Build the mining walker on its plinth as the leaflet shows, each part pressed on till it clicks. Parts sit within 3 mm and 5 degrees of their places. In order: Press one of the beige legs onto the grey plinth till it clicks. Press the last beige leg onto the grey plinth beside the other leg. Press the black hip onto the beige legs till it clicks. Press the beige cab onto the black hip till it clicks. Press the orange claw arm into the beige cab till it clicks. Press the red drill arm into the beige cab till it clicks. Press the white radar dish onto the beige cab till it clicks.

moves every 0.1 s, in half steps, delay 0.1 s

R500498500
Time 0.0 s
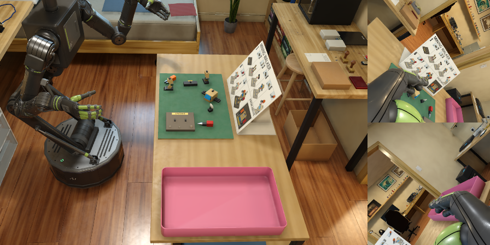C546 R417728497592496538538491408096t515488623i521606624m504606625r487607622l472604602e317781539 L473706651519497402407468483096t515512623i521394624m504394625r487393622l472396602e410770691

R500494502 L500494500
R500482502e500484500 L500482500e500484500
R500466500e498466502 L500466502e498468500
R500454500e500456500 L500454502e500456500
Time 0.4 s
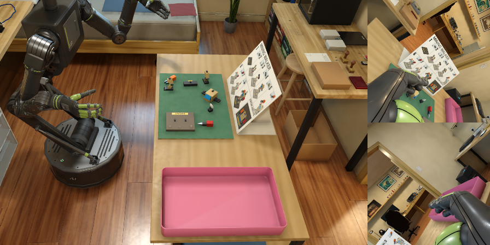C546 R417726497592496538538491408096t515488623i521606624m504606625r487607622l472604602e318780538 L473703651519497402407468483096t515512623i521394624m504394625r487393622l472396602e410769691

R500446502e503456493 L500446502e507450503
R500450502e501458496 L500452500e504454501
R498456500e500458500 L498458500e500458500
R498458500e500460500 L498458500e500460500
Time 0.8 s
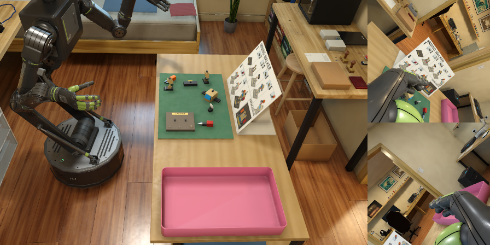C546 R417714497592496539538491408096t515488623i521606624m504606625r487607622l472604602e318768538 L474691651519497402407468483096t515512623i521394624m504394625r487393622l472396602e411756691

R500460500e500460500 L498458500e500460500
R500458500e500460500 L500460502e500460500
R498462500e498460502 L500462502e498462498
R498470502e496462509 L498472500e491470498
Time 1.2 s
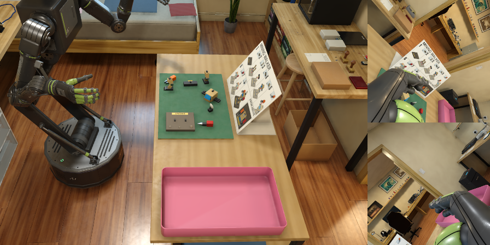C546 R417705497592496539538491408096t515488623i521606624m504606625r487607622l472604602e318759538 L474682651519497402407468483096t515512623i521394624m504394625r487393622l472396602e411747691

Re496476509 L498486500e489484498
hold
hold
R498496500
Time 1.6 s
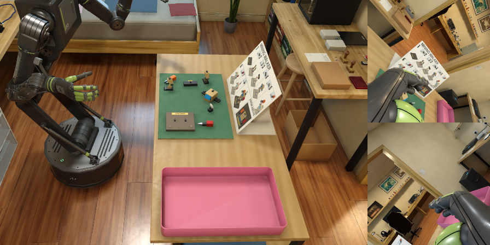C546 R417704497592496538538491408096t515488623i521606624m504606625r487607622l472604602e317756539 L474681651519497402407468483096t515512623i521394624m504394625r487393622l472396602e409745691

hold
hold
B503496501
B508489503
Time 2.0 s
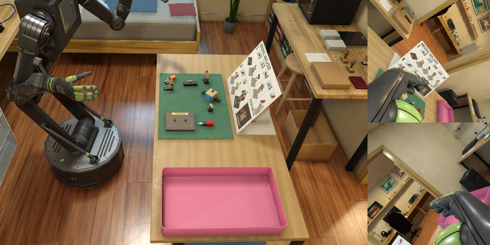C546 R417703497592496538538491408096t515488623i521606624m504606625r487607622l472604602e317756539 L474681651519497402407468483096t515512623i521394624m504394625r487393622l472396602e410745691

B514480506
B520471509
B526463511
B530457512
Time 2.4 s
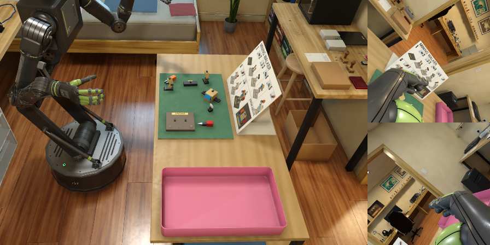C546 R425703489591496540540491409096t515488623i521606624m504606625r487607622l472604602e323756530 L478681644521497402407468481096t515512623i521394624m504394625r487393622l472396602e413745683

B533452514
B535450515
B537447516
B538446516
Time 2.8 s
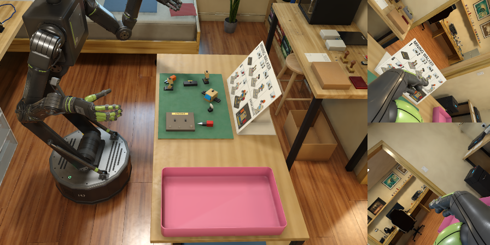C546 R444703469590496544544491411096t515488623i521606624m504606625r487607622l472604602e339756507 L490681626525497403408468477096t515512623i521394624m504394625r487393622l472396602e422745664

B538447516
B537449515
B534452514
B530457513
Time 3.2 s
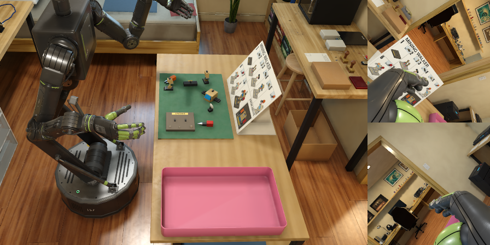C546 R465704448587496549548491413096t515488623i521606624m504606625r487607622l472604602e358756481 L504681607530497405409468473096t515512623i521394624m504394625r487393622l472396602e434745642

B526463511
B521470509
B515478507
B509486504
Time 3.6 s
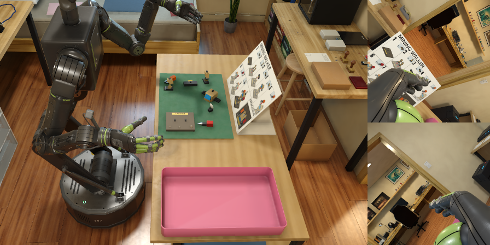C546 R480704436586496552551491414096t515488623i521606624m504606625r487607622l472604602e373756464 L513681596533497406410468470096t515512623i521394624m504394625r487393622l472396602e443745628

hold
hold
hold
hold
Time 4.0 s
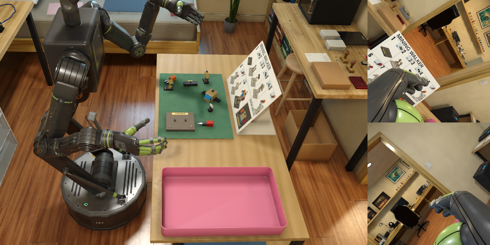C546 R481703435585496552551491415096t515488623i521606624m504606625r487607622l472604602e376756461 L514681595533497406410468470096t515512623i521394624m504394625r487393622l472396602e444745624

hold
hold
hold
hold
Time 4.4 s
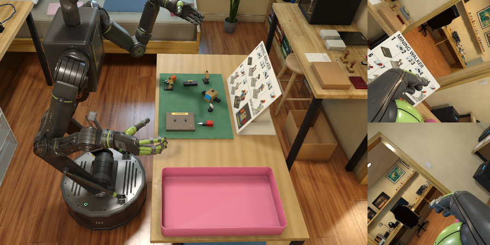C546 R481704434585496552551491415096t515488623i521606624m504606625r487607622l472604602e376756460 L514681594533497406410468470096t515512623i521394624m504394625r487393622l472396602e445745624

hold
hold
Li499500500m500507500r500502500
Li497500500m500533494r500520501l501508504
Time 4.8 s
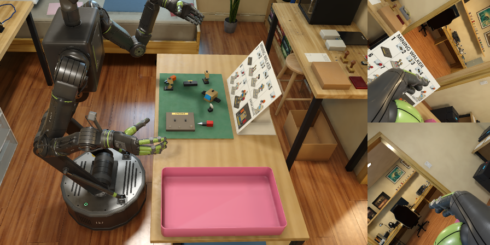C546 R481703434585496552551491415096t515488623i521606624m504606625r487607622l472604602e376756460 L514681595533497406410468470096t515512623i521394624m504396625r487394622l472396602e445745624

Li495500500m501555473r501551487l503537506
Lm502549457r502561457l507561486
Li497500500m502525462r502540448l506552460
Lm501507480l504524456
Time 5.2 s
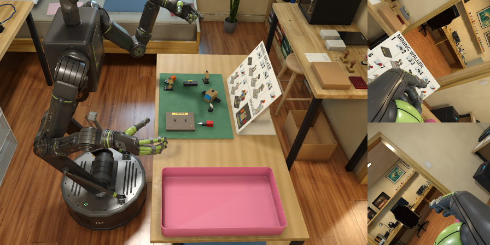C546 R481703434585496552551491415096t515488623i521606624m504606625r487607622l472604602e376756460 L514681595533497406410468470072t515512623i516396624m506455584r489459582l478458588e445745624

Lm500502493r501501488l500503472
Lm500501495r500500498l500500492
L498500500t500495501i500509501r500500497l500499496
L494512500506502502500t500488501i500516501
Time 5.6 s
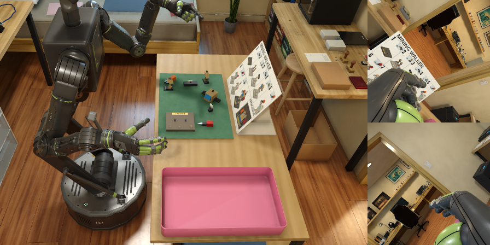C546 R481703434585496552551491415096t515488623i521606624m504606625r487607622l472604602e376756460 L514681595533497406410468470069t515511623i515398625m506457575r490460569l479462561e445745624

L488524499514504505500t500485501i500515501
L484534499520506507500t500487500i500513500
L484542499524510507500t500488500i500513500
L484546499531510508500t500487500i500511500
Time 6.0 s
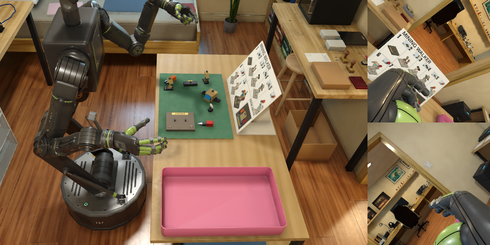C546 R481703434585496552551491415096t515488623i521606624m504606625r487607622l472604602e376756460 L511688594530509405410468469044t515495624i515416625m506457575r490460567l478461559e442745627

L482546497533510508500t500489500i500505500
L482544497535512508500t500496500i500505500m500500499r500500499
L484542497535512508500t501481497i502522496m500500497r500500497l501500498
L486538497534512506500t500497500i500505500m500500499r500500499l501500500
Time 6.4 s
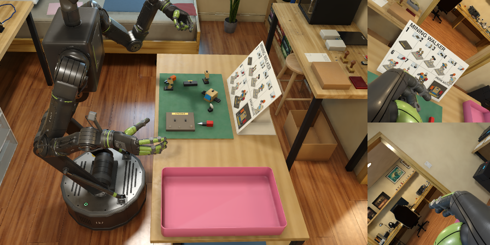C546 R481703434585496552551491415096t515488623i521606624m504606625r487607622l472604602e376756460 L508699593520534408410470469027t515483624i515426625m506457574r490460566l478461559e439744634

L486538495536512506500t499502500i499494500m500500501
L486536495536510506500t499507501i499488502e492472540
L486536495534510504500e490468545
L484536495534512504500i500498500
